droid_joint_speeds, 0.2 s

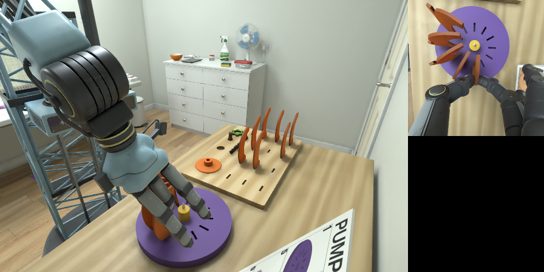R joints 47 42 46 103 -18 46 -4, 712 -83 128, 4 26 -96, 99 13 8, 0, tips 0 -12 175, 30 99 175, 0 10 177, -30 99 175. Torso joints 505. Camera 1031 -282 475, -60 66 -46, 74 67 -1

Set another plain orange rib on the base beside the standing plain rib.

[-0.02, 0.02, -0.02, 0.01, -0.01, -0.03, 0.01, 1.00, 0.000, 0.000, 0.000, 0.000, 0.000, 0.000, 0.000, 0.000, 0.000, 0.000, 0.000, 0.000, 0.000]
